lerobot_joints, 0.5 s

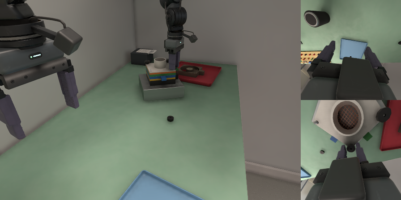R joints 63 55 -98 121 -71 -28 151, 308 -241 152, 0 0 -100, 4 -100 0, 32. L joints -61 87 45 139 -80 -14 135, 251 390 269, 0 0 -100, 0 -100 0, 94. Torso joints 745. Base. Camera -56 527 453, 47 -73 -50, -84 -54 -2
{"right_j1.pos": 63.2, "right_j2.pos": 54.5, "right_j3.pos": -98.2, "right_j4.pos": 121.4, "right_j5.pos": -71.3, "right_j6.pos": -28.5, "right_j7.pos": 151.1, "right_grip.pos": 34, "left_j1.pos": -61.5, "left_j2.pos": 86.8, "left_j3.pos": 44.5, "left_j4.pos": 138.5, "left_j5.pos": -79.7, "left_j6.pos": -13.7, "left_j7.pos": 134.8, "left_grip.pos": 100, "t1.pos": 745.3, "forward.pos": 0.0, "left.pos": 0.0, "turn_left.pos": 0.0}

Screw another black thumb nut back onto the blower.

{"right_j1.pos": 64.6, "right_j2.pos": 54.5, "right_j3.pos": -100.2, "right_j4.pos": 121.5, "right_j5.pos": -69.8, "right_j6.pos": -28.4, "right_j7.pos": 118.0, "right_grip.pos": 34, "left_j1.pos": -61.5, "left_j2.pos": 86.9, "left_j3.pos": 44.5, "left_j4.pos": 138.5, "left_j5.pos": -79.7, "left_j6.pos": -13.7, "left_j7.pos": 134.8, "left_grip.pos": 100, "t1.pos": 745.3, "forward.pos": 0.0, "left.pos": -0.1, "turn_left.pos": 0.0}
